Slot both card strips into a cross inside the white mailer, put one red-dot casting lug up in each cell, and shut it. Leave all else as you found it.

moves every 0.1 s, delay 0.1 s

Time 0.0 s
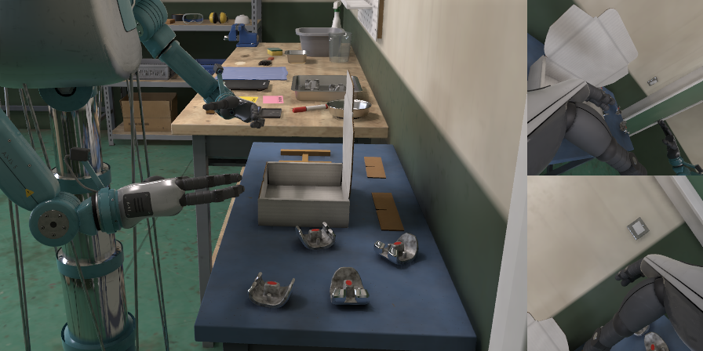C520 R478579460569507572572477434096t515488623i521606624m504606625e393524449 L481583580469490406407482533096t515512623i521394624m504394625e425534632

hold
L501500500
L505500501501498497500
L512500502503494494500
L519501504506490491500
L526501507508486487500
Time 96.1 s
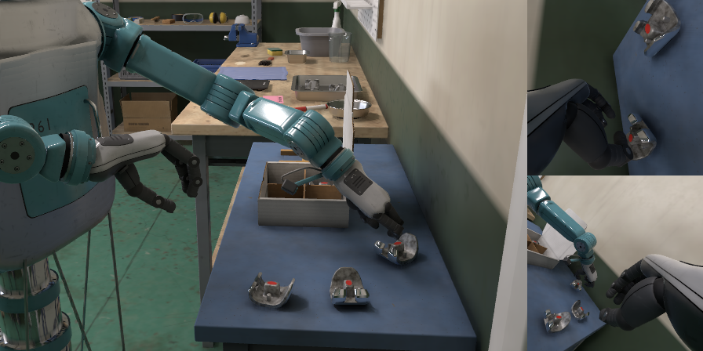C520 R469574435550582527572443539018t515530625i521564626m504564625e367569381 L554614489548582530447500585014t517473606i517432608m506457574e480570556

L500500500
L501501500
L505508503
L510517507
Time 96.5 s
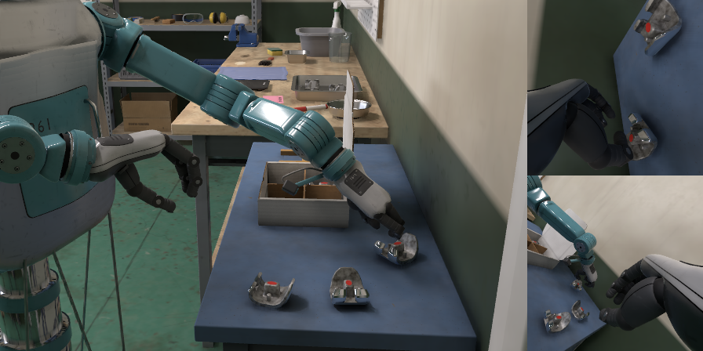C520 R469574435550582527572443539018t515530625i521564626m504564625e367569381 L554614489549582530448500585014t517473606i517432608m506457574e480570556

L512521509500501500500
L512520508
L509516506
L506513505
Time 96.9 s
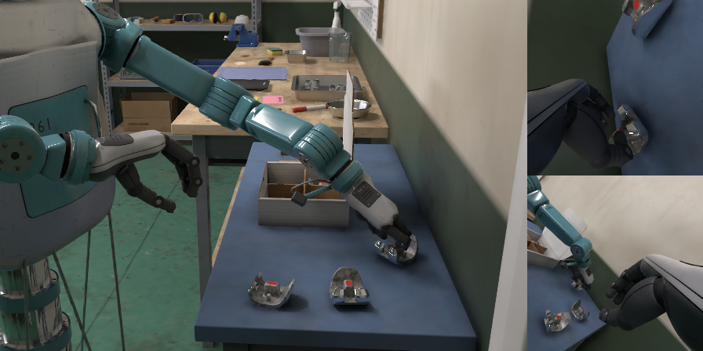C520 R469574435550582527572443539018t515530625i521564626m504564625e367569381 L559623492549582530448500586014t517473606i517432608m506457574e479572554

L504507503
hold
hold
hold
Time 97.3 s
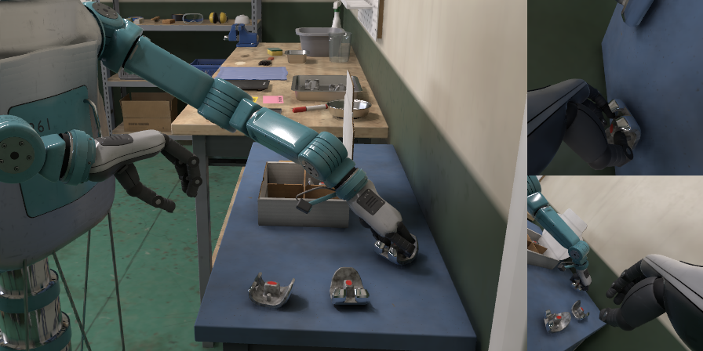C520 R469574435550582527572443539018t515530625i521564626m504564625e367569381 L560625493549582530448500586014t517474606i517432608m506457574e479572554

hold
Lt500497500i500503500
Lt500495500i500505500
hold
L500501500i501505500
L500502500i501505500
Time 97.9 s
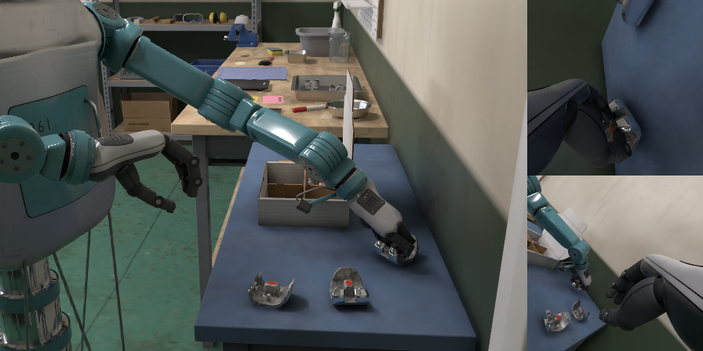C520 R469574435550582527572443539018t515530625i521564626m504564625e367569381 L560625493549582530448500586007t517469606i518437608m506457574e479572554

Lt501499500i501505500
Lt500498500i500505500
Lt501499501i500501500
Lt501495498i501506497m500500499
Lt502488493i503512492m500500497
Lt502483490i504517489
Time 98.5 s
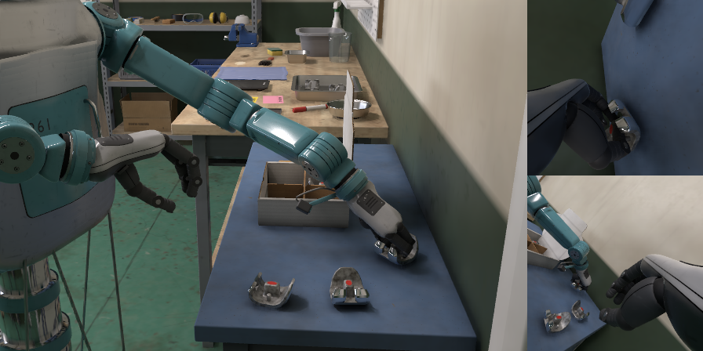C520 R469574435550582527572443539018t515530625i521564626m504564625e367569381 L560625493549582530448500586003t518467606i519441608m506457573e479572554

L500499500m500500497
L500491500t502482490i502518489m500500497
L500479500m500500497
L497466499500500500500i504518488m500500497
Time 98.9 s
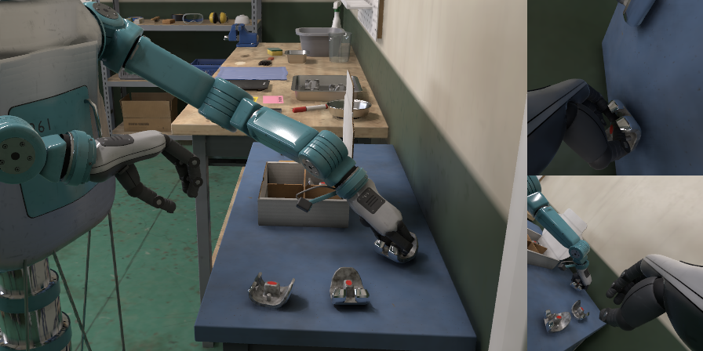C520 R470574435550582527572443539018t515530625i521564626m504564625e367569381 L560622493549582530448500586003t518467607i518441609m507456569e480571555

L491459499501500502500
L480462499504499505500m500500497e507485509
L468469500507498507500e506487507
L456473501509498509500m500500497e505490507
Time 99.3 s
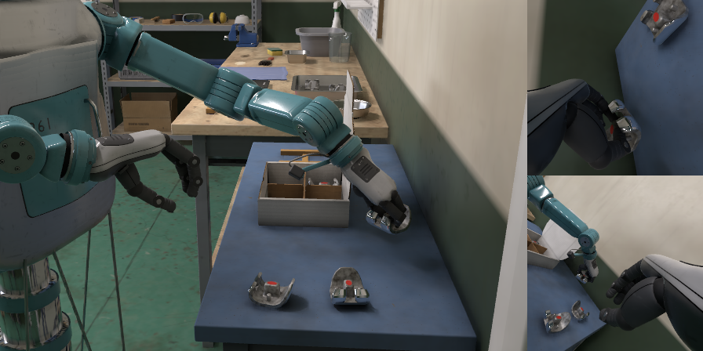C520 R469574435550582527572443539018t515530625i521564626m504564625e367568381 L552607493544583535447492585003t518467607i518442609m507456566e482566559

L450476505508499511500e504492508
L453480516505503512500e501494522
L458485529500508513500t501481488m500499499
L466492544494513513500
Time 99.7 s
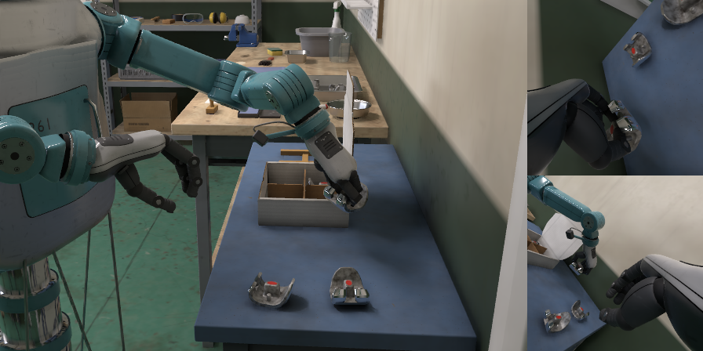C520 R469574435550582527572443539018t515530625i521564626m504564625e367568381 L532599500532586539454479586003t518467607i518442609m507456564e483564569

L473496554488517512500
L481500560486520510500
L488503561486522505500
L497506555488521497500
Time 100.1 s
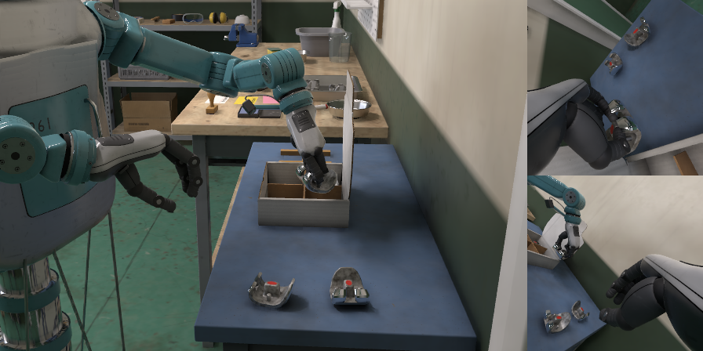C520 R469574435550582528572443539018t515530625i521564626m504564625e367568381 L524600523528595514483491598004t518467607i518441609m507455563e471562601

L506508547491518490500
L514511538495514483500
L518516529498511480500
L515526519500507484500
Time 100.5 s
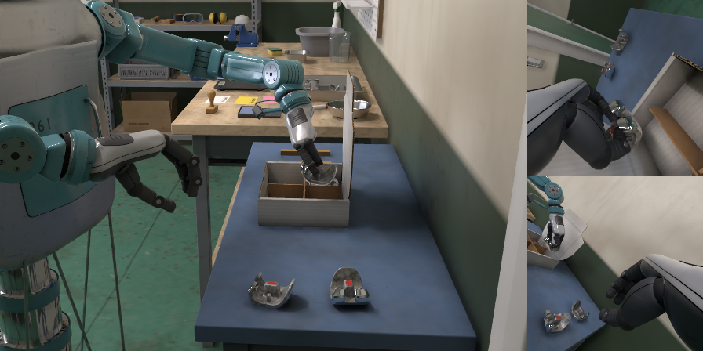C520 R469574435550582527572443539018t515530625i521564626m504564625e366568381 L529605539549587497505501600004t518467607i518442609m507455563e460557615

L509534512500504490500
L503536505500502495500
L500533502
L500526500
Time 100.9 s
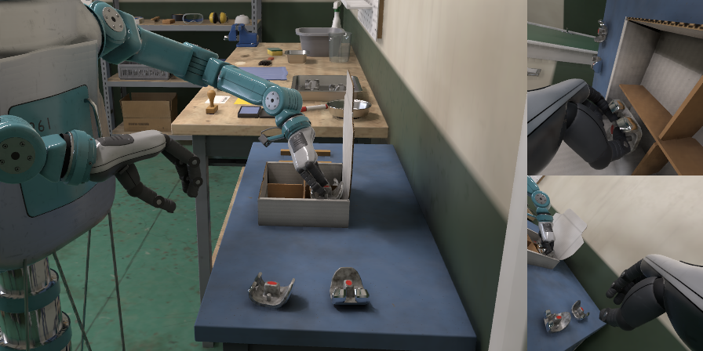C520 R469574435550582527572443539018t515530625i521564626m504564625e367568381 L532619542557582495509500600004t518467607i518442609m507455563e458562615

L500518500
L499509500
hold
hold
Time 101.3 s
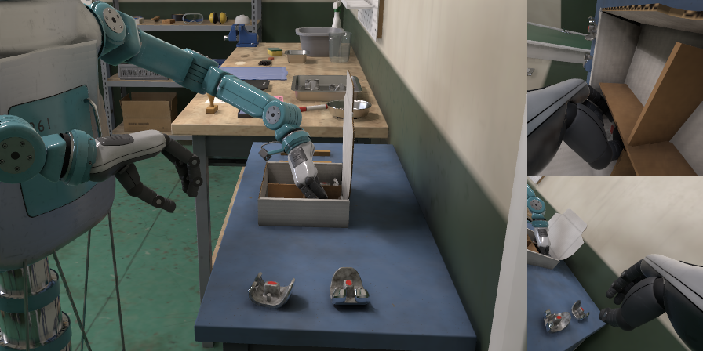C520 R469574435550582527572443539018t515530625i521564626m504564625e367568381 L532624542557582495508500600004t518467607i518441609m507455563e457564614

hold
L499501500t500490495i502510495
Lt501500500i500501500
Lt500501500i500499500
Lt500502500i499498500
L500501500t500503500i500497500
Lt500502500
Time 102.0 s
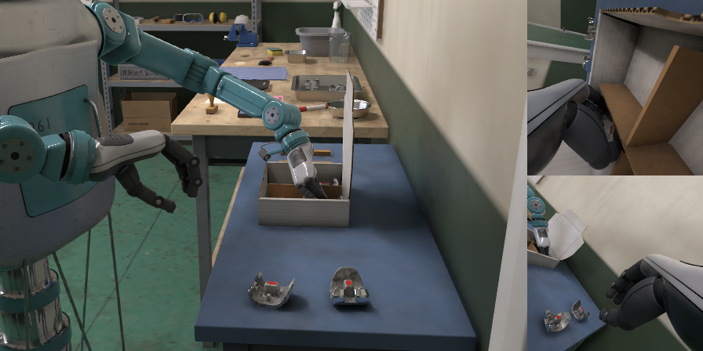C520 R469574435550582527572443539018t515530625i521564626m504564625e367569381 L532624542557582495508500600007t518469607i518439609m507455563e457565614

L501495500m500500501
L501487500
L500475500t500499499i500499499m500501504
L500465500t500498499i500500499m500501507
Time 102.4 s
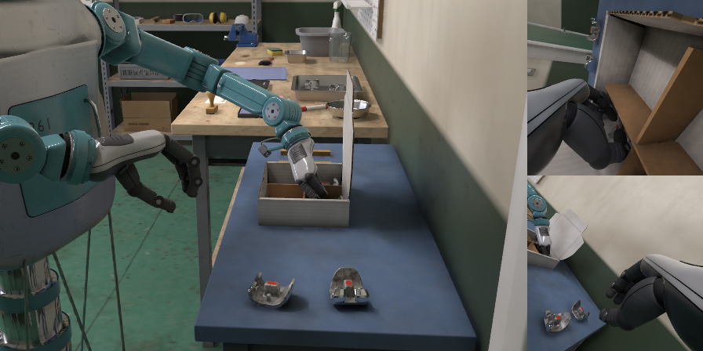C520 R469574435550582527572443539018t515530625i521564626m504564625e367569381 L532619542557582495508500600008t518470607i518438609m507456565e458562615

L499463496499499503500m500501507
L496467490496496508500m500500506
L493476482493491513500
L491486474491487517500m500500502e511502490
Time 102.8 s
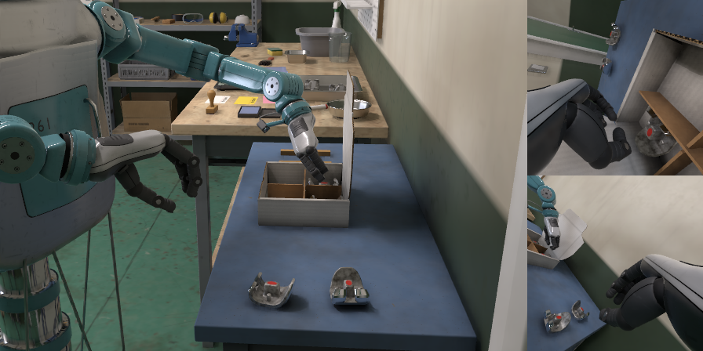C520 R469574435550582527572443539018t515530625i521564626m504564625e367568381 L530606538549587494501506600006t518468606i518438608m507457573e459558615

L494494464490482520500
L499499456490477522500m500500501
L504503451491474522500
L507505449493472521500
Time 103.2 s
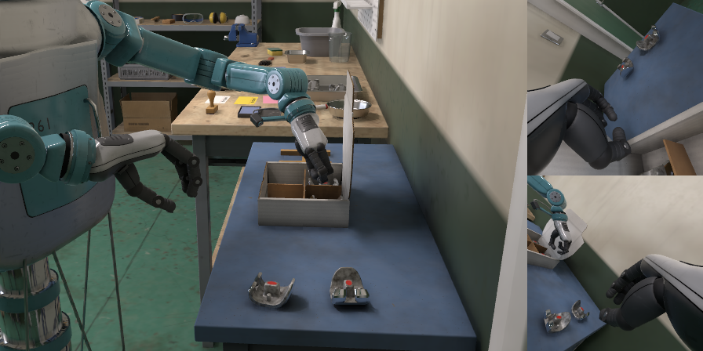C520 R469574435550582527572443539018t515530625i521564626m504564625e367569381 L528605521522597492467515593006t518468606i518438608m507457574e467565603

L509506447493471520500
L510507447493470519500
L509508446492469517500
L508508446491468514500
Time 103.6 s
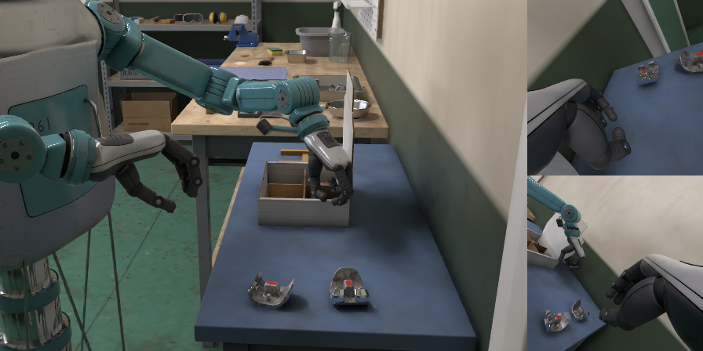C520 R469574435550582527572443539018t515530625i521564626m504564625e367569381 L531608498498599486428508569006t518468606i518438608m507457574e475573581

L507508447491468512500
L505508448490468509500
L503507451491470506500
L502507457492473504500
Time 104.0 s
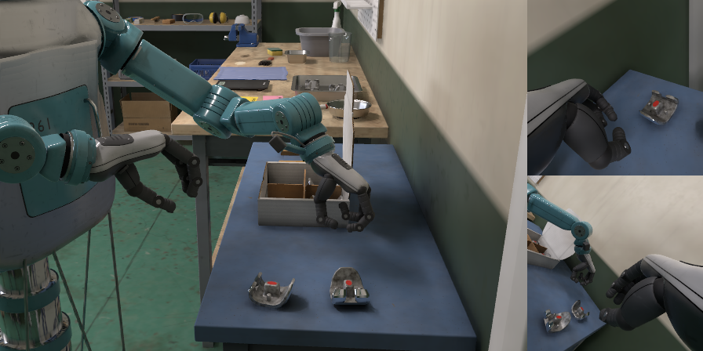C520 R469574435550582527572443539018t515530625i521564626m504564625e367569381 L533611475493595470404502529006t518468606i518438608m507457574e475579558

L501506465493477502500
L501505473494482501500
L500504483496488501500
L500502492498494500500
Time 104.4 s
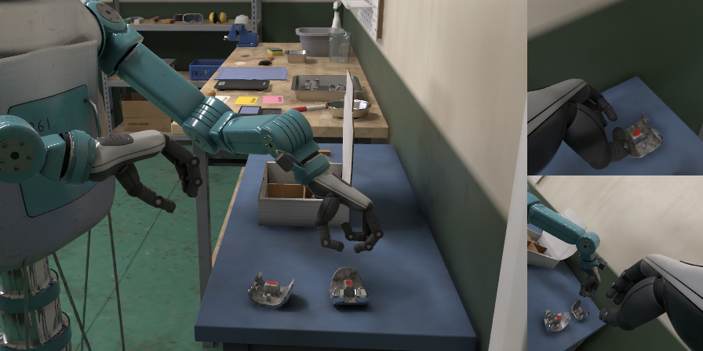C520 R469574435550582527572443539018t515530625i521564626m504564625e367569381 L533613463499592461400500503006t518468606i518438608m507457574e471580545

hold
hold
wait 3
L501500501
hold
